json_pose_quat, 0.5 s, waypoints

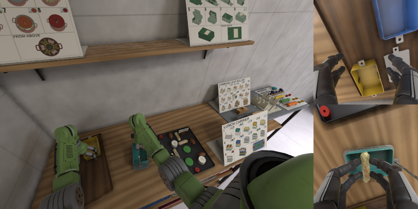R 558 -67 951, -1 -1 -100, -97 24 1, 15, tips 18 -16 146, 18 15 146, -18 15 146, -18 -16 146. L 592 287 950, 0 0 -100, 16 99 0, 106, tips 18 62 147, 18 -61 147, -18 -61 147, -18 61 147. Base. Camera 116 -26 1688, 72 -25 -65, -32 -95 0
{"right": {"position": [0.558, -0.067, 0.951], "rotation": [0.005, 0.617, -0.787, 0.000], "gripper": 0.015, "thumb": [0.018, -0.016, 0.146], "index": [0.018, 0.015, 0.146], "middle": [-0.018, 0.015, 0.146], "ring": [-0.018, -0.016, 0.146]}, "left": {"position": [0.592, 0.287, 0.950], "rotation": [0.001, -0.078, -0.997, 0.000], "gripper": 0.106, "thumb": [0.018, 0.062, 0.147], "index": [0.018, -0.061, 0.147], "middle": [-0.018, -0.061, 0.147], "ring": [-0.018, 0.061, 0.147]}, "base": [0.000, 0.000, 0.000]}

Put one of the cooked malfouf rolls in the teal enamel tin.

{"right": {"position": [0.565, -0.052, 0.951], "rotation": [0.000, 0.649, -0.761, 0.000], "gripper": 0.001, "thumb": [0.018, -0.013, 0.145], "index": [0.018, 0.011, 0.145], "middle": [-0.018, 0.011, 0.144], "ring": [-0.018, -0.010, 0.144]}, "left": {"position": [0.592, 0.286, 0.951], "rotation": [0.004, -0.078, -0.997, -0.001]}, "base": [0.000, 0.000, -0.001]}
